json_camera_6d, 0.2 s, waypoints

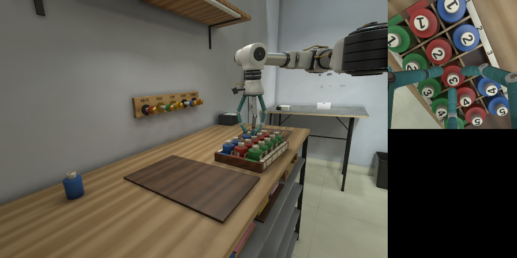R 235 9 775, 5 97 25, 15 -26 95, 33, tips 0 -23 199, 20 11 199, -20 12 200. Base. Camera 303, -5 -97 -23
{"arm": {"position": [0.235, 0.009, 0.775], "rotation": [-0.987, 0.014, 0.161, 0.152, -0.257, 0.954], "gripper": 0.033, "thumb": [0.000, -0.023, 0.199], "index": [0.020, 0.011, 0.199], "middle": [-0.020, 0.012, 0.200]}, "base": [0.000, 0.000, 0.000]}

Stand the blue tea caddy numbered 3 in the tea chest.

{"arm": {"position": [0.175, 0.002, 0.747], "rotation": [-0.993, 0.005, 0.119, 0.113, -0.260, 0.959], "gripper": 0.033, "thumb": [0.000, -0.023, 0.199], "index": [0.020, 0.011, 0.199], "middle": [-0.020, 0.012, 0.200]}, "base": [0.000, 0.000, 0.000]}
